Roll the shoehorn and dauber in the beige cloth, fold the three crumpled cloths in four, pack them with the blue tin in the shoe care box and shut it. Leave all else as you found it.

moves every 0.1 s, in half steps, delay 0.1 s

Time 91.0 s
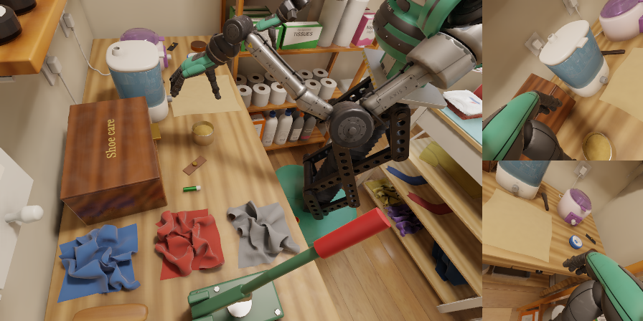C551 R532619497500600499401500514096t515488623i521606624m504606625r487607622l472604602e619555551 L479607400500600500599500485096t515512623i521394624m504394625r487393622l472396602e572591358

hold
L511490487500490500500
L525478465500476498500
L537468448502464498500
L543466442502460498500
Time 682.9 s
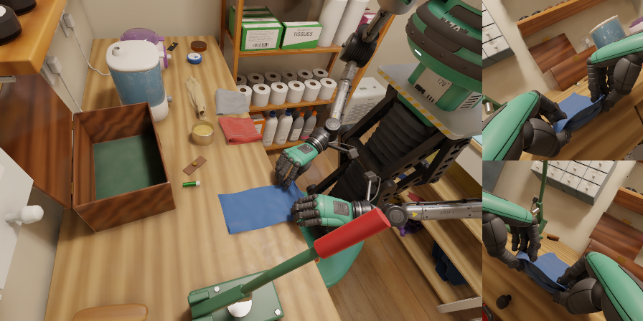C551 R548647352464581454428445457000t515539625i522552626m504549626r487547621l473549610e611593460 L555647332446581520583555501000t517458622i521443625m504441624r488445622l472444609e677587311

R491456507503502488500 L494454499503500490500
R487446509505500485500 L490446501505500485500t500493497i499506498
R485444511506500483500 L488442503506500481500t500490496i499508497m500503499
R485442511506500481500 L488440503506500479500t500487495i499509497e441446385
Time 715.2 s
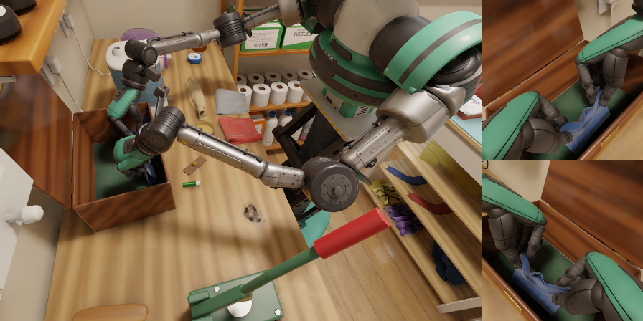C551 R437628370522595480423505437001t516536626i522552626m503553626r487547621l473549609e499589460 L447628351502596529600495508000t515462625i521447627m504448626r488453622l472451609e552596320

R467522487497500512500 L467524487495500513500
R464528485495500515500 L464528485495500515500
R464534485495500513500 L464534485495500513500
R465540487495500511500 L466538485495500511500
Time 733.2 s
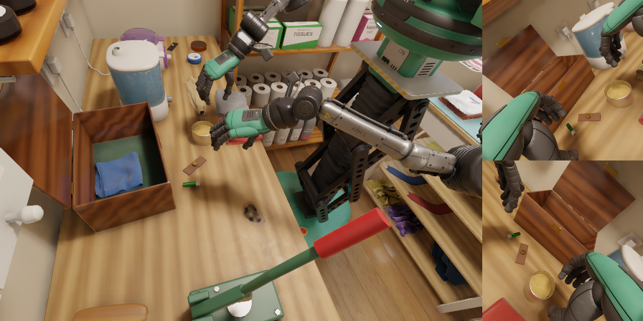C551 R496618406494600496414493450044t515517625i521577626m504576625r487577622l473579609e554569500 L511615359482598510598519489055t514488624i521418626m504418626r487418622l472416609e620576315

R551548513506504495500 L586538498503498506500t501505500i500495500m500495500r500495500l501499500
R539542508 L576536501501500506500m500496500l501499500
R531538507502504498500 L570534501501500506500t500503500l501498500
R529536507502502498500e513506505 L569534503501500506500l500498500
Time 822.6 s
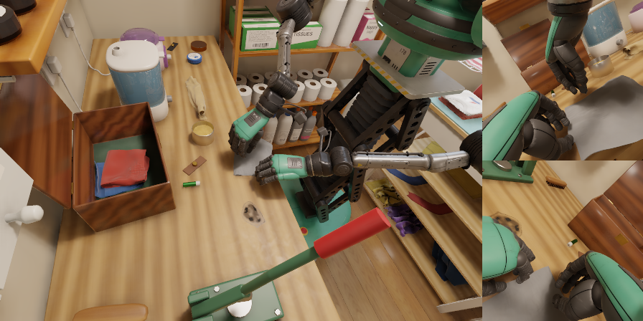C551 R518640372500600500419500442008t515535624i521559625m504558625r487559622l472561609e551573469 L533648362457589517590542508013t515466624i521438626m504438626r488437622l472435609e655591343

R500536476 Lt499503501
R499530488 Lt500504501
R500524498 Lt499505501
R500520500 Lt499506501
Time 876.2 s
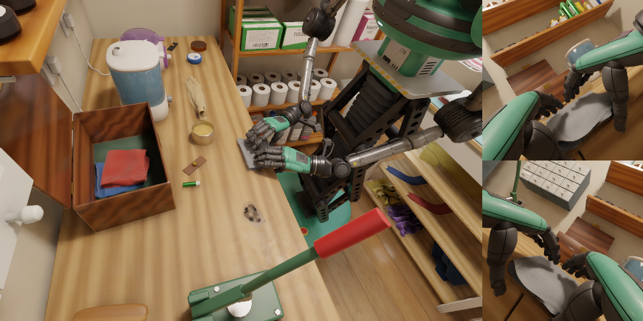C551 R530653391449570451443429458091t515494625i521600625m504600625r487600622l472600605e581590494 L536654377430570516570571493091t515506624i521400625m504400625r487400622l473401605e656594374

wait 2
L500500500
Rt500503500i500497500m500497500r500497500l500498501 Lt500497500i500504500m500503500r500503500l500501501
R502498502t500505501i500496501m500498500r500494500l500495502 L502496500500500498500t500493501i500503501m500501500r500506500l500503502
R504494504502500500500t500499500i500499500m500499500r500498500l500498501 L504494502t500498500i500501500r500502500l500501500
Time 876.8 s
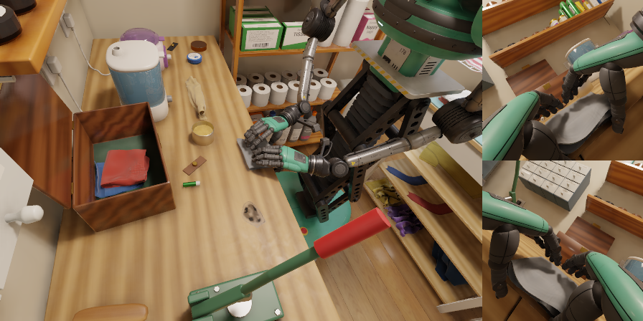C551 R530653390449571451443429458087t515496625i521598625m504598625r487598622l472599605e581589494 L535653377430570516570571493087t515504624i521402625m504401625r487401622l473402606e656594373

R504492504502500498500t500503500i500496500m500495500r500497500l500498501 L506492499500500498500t500496500i500504500m500505500r500503500l500502501
R504492504502500498500t500502499r500496500l500496502 L506492499500500498500t500493501i500503500m500502500r500503500l500501501
R504492502502500498500t500504499i500496500m500495500l501497501 L506492499500500496500t500499500i500499500m500501500r501500500l499502501
R504494502t500505499i500496500m500495500r500496500l501496502 L506494501t500496500i500503500m500504500r500504500l500504502
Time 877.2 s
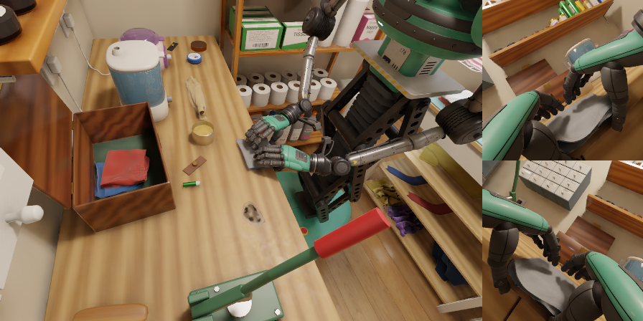C551 R531651391450572452442431457079t515499625i521593626m504594625r487593622l472594608e582589496 L536652377432572515571570493078t515498625i521406626m504404625r487406622l473406607e658593372

R502494504502500498500t500505500i500496500m500495500r500496500l500497501 L506492499500500498500m500505500r500505500l500503501
R502492504t500506500i500496500m500495500r500496500l500493501 L506494499500500498500t500496500i500510500m500508500r500508500l500503501
R504492504502500498500t500506500i500496500m500495500r500496500l500495501 L504492500500500498500t500496500i500509500r500505500l500505501
R506492503t500505500i500496500m500495500r500496500l500498500 L504492500500500498500t500493500i500511500m500508500r500505500l500506501
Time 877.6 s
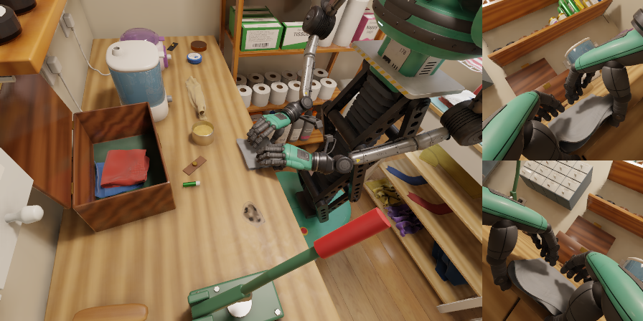C551 R532650392450573453441432456068t515505624i521589626m504588625r487588622l473586610e582589497 L538651377433573515573568493069t515495625i521412626m504411625r488412622l473410609e660593370

R506494503502500498500t500505500i500496500m500495500r500495500l499502499 L506492499500500498500t500496500i500504500m500505500r500505500l500505500
R504494504502500498500t500505500i500493500m500495500r500495500l499499498 L506492499500500496500t500494500i500504500m500505500r500505500l500504500
R504494502502500496500t500505500i500495500m500495500r500495500l499497498 L506494499i500504500m500505500r500505500l500504500
R502494502502500496500t500505500i500495500m500495500r500495500l499496498 L504494500500500496500t500493500i500505500m500505500r500505500l500504500
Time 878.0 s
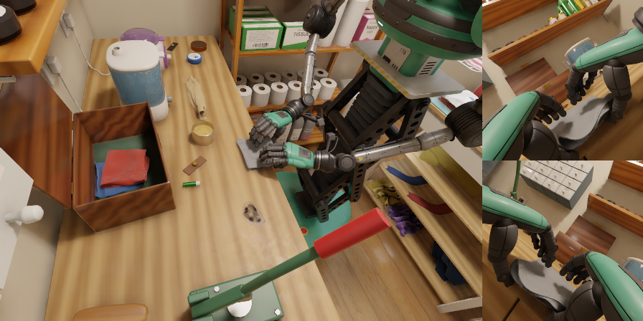C551 R533649393452574453440433455056t515511624i521582626m504582625r487583622l473582611e583588499 L539650377435574515574567492055t515489625i521419626m504417625r488418622l473417609e662592368

R502494502504500496500t500504500i500495500m500495500r500495500l499499499 L504494500500500496500t500496500i500505500m500505500r500505500l500504500
R502494504t500507500i500495500m500495500r500495500l500495500 L504494500500500496500t500494500i500506500m500505500r500505500l500504500
R502494504502500498500t500504500i500495500m500495500r500494500l500495500 L504494500500500496500i500505500m500505500r500505500l500504500
R504494502502500496500t500507500i500495500m500495500r500494500l500494500 L504494500500500496500t500496500i500506500m500505500r500505500l500504500
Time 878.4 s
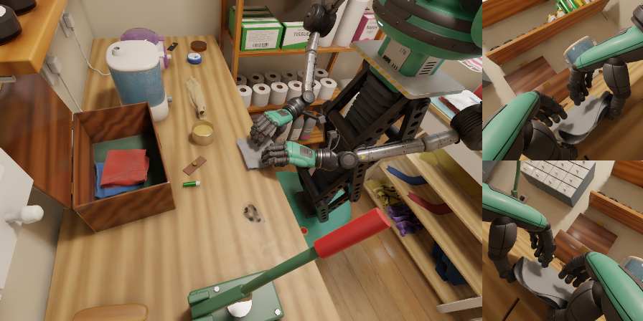C551 R533648393454576455439436454043t515517624i521576626m504575625r487576622l473577609e583588500 L540649377437576515576565492042t515483625i521426626m504424625r488424622l473422609e663591365

R504494502504500496500t500504500i500495500m500495500r500494500l500495500 L504494500500500496500t500496500i500505500m500505500r500505500l500504500
R504494502504500496500t500507500i500494500m500495500r500494500l500495500 L504494500500500496500t500492500i500506500m500505500r500505500l500504500
R504496504504500496500t500503500i500494500m500495500r500494500l500495500 L504496500499500494500t500495500i500505500m500505500r500505500l500504500
R504496504504500496500t500506500i500494500m500495500r500494500l500495500 L506496499499500494500t500493500i500506500m500505500r500506500l500507500
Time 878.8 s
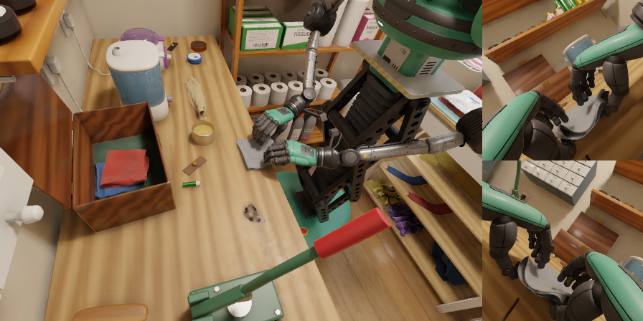C551 R534647393456578456437438453031t515524624i521569626m504569625r487569622l473570609e584587502 L541648377439578515578562492030t515476625i521433626m504430625r488430622l473427609e665591361

R504496504504500496500t500509500i500494500m500495500r500494500l500495500 L504496500499500494500t500495500i500506500m500505500r500506500l500505500
R504498504503500494500t500504500i500494500m500495500r500494500l500495500 L506496499499500492500t500495500i500507500m500505500r500506500l500505500
R507498505505500493500t500504500i500494500m500495500r500494500l500495500 L506496499499500492500t500495500i500507500m500505500r500506500l500505500
Rt500504500i500494500m500495500r500494500l500495500 L506498499499500492500t500495500i500507500m500505500r500506500l500506500
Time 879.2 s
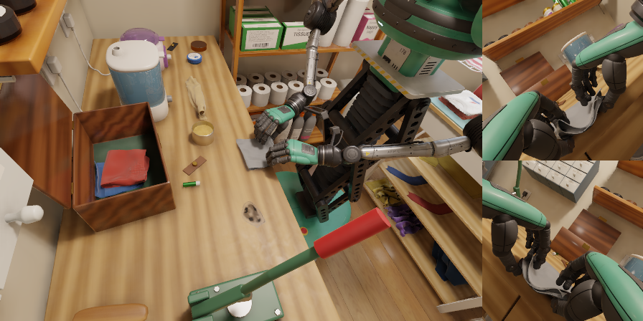C551 R535647394459581458435442451017t515530624i521562626m504563625r487561622l473564609e584586503 L542647377443581514581558492017t515470625i521441626m504436625r488437622l473434609e665590353

R502498504504500498500i500494500m500495500r500494500l500495500 Lt500495500i500507500m500505500r500506500l500506500
R500500502t500504500i500494500m500495500r500494499l500495500 L502498500t500495500i500507499m500506500r500506500l500506500
Rt500504500i500494500m500495500r500494499l500495500 Lt500494500i500508498m500506500r500506500l500506500
Rt499505500i500493499m500495500r500494500l500495500 Lt500494500m500506500r500506500l500506500
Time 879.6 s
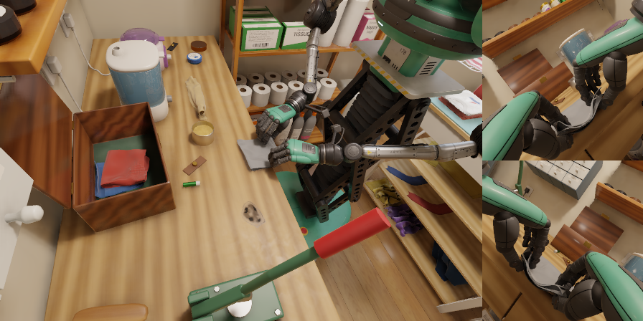C551 R536647395460583460434444450006t516535624i521555626m504557625r487554622l473558609e583586504 L543647377445583514583556492005t515466625i521448626m504443626r488445622l472441610e665589350

Rt499505500i500493499m500495500r500495500l500495500 Lt500492499m500506499r500506500l500506500
Rt500507499i500493498m500494499r500496500l500495500 Lt500496499i499503499m500506499r500506499l500506500
Rt500503499m500494499l500495500 Lm500506499l500505500
Ri500497499m500493499 Lm500506499
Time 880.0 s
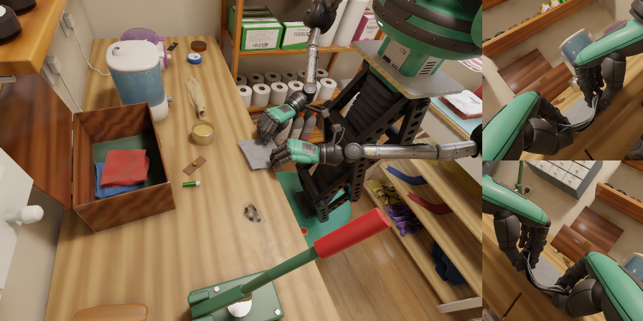C551 R536646395460583460434444450003t515534626i521551626m504553626r487548622l472552609e583586504 L543647377445583514582556492002t515465626i521448626m504448626r487452622l472449610e665589351

Rt501517495i499492497m500496498 Lt501483495i499508497m501503498
Rt502528490i498487495m501495496 L500500500t502472490i499514494m501504496
Rt503536485i498483492m501493495 Lt504464484i498518492m501507495
hold
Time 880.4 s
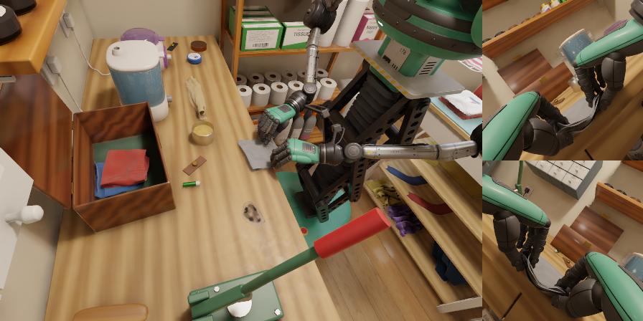C551 R536646395460583460434444450002t515535625i520551626m504552626r487547622l472549609e583586503 L543647377445583514582556492001t516463626i523448626m504447626r487453621l472451610e665589351

Ri499481492 Lt503467485
hold
R500498500 L500498500
R498488502500502498500 L498488496502500498500
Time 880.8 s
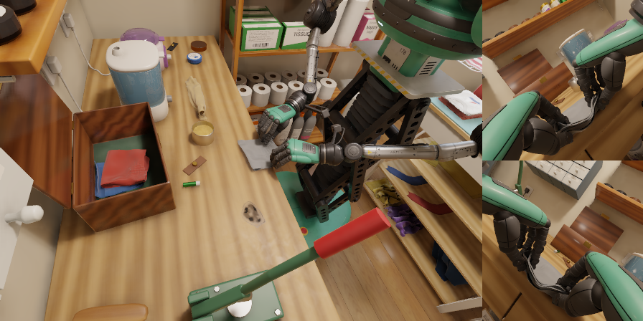C551 R536646395460583460434444450001t516536625i522551626m504552626r487547622l472549609e583586504 L543647377445583514582556492000t516463625i523447626m504447626r487453621l472451610e665589351

R492476503501502494500 L493474495502500496500
R486462503503500488500 L487458491503500490500
R478448500504500482500e459474516 L481446492506500483500
R462428498507500473500e435460516 L467426487507500473500
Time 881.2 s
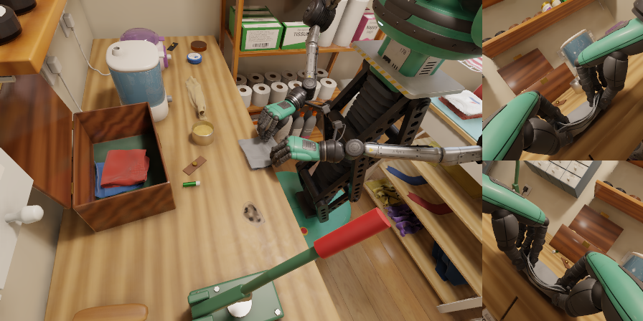C551 R535641395465585461430448450001t516536625i522551626m504552626r487547622l472549609e580583506 L541641376449585515585552493000t516463625i523447626m504448626r487453621l472451610e659585334

R451414495511500469500e419450510 L456414486509500467500
R449418495509500471500e422450503 L454422486507500467500
R454434498508500475500 L459436492505500473500
R456444502508500479500 L461444494504500478500
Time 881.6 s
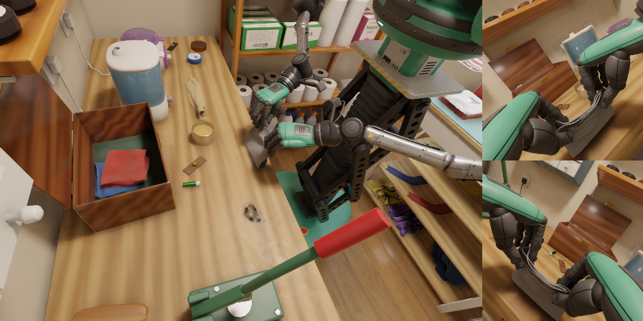C551 R527626394482592465422465448001t516536625i522551626m504552626r487547622l472549609e565574507 L534627374467592520594535496000t516463625i523447626m504448626r487453621l472451610e640575313

R456442502506500481500 L459442494504500482500
R448440501507500485500 L451438495504500484500
R440436502505502487500 L443434493503500488500
R434434502505502489500 L437430494503500490500
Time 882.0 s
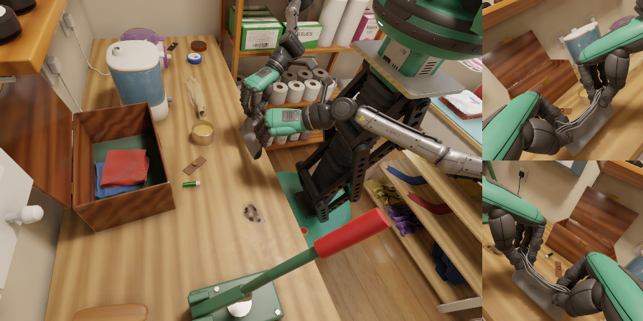C551 R519615393494595469419477446001t516536625i522551626m504552626r487547622l472549609e556567505 L526615374479595524597523497000t516463625i523447626m504448626r487453621l472451610e627572310

R432432503503500492500 L437430494501500492500
R430428501502500496500 L433426494
R426424501e463454488 L431422495500500498500e430478507
R426422501502502500500 L429420493
